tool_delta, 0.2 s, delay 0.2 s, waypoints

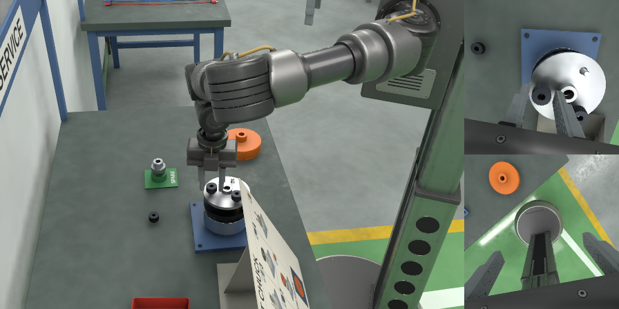R 235 547 1347, 0 100 0, 29 0 96, 110. L -21 816 938, 0 100 0, 100 0 -3, 33. Base. Camera 957, 2 61 79, 100 -3 0

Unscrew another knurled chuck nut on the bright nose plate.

R500500500 L499500499500500600484
